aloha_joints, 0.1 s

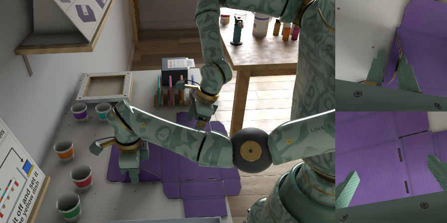R joints 113 19 -126 115 83 -69 125, 469 -74 841, 34 2 -94, 0 -100 -2, 110. L joints 75 2 -46 42 83 -116 66, 642 110 834, 0 -5 -100, -1 -100 5, 20. Torso joints 272. Base. Camera 537 652 1456, 1 -80 -60, -100 2 -4
[1.311, 0.038, -0.797, 0.733, 1.441, -2.027, 1.144, 0.19, 1.964, 0.325, -2.194, 2.007, 1.456, -1.206, 2.179, 1.00, 0.272, 0.000, 0.000, 0.000]

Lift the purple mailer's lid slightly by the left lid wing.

[1.310, 0.039, -0.797, 0.734, 1.441, -2.026, 1.144, 0.19, 1.921, 0.310, -2.209, 1.987, 1.405, -1.206, 2.201, 1.00, 0.272, 0.000, 0.000, 0.000]
